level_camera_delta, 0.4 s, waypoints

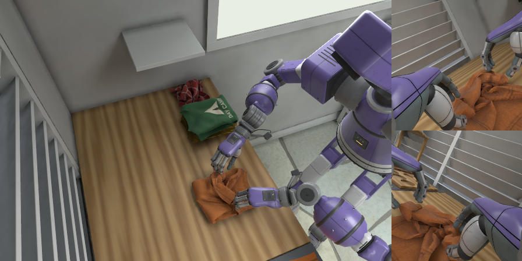R 106 953 578, -22 90 -38, -71 -42 -57, 37, tips 15 21 125, 21 73 125, 4 73 125, -12 73 121. L 166 954 447, -42 90 13, 91 42 5, 37, tips 15 -21 124, 21 -72 125, 4 -73 125, -12 -73 121. Base. Camera 1823, 0 78 62, 100 0 0

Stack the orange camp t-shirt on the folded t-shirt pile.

R480470490513500483500t500500500i500501500m500501500r500500500 L480470495501500478501t500500500i500500500m500498500r500500500 B501500500
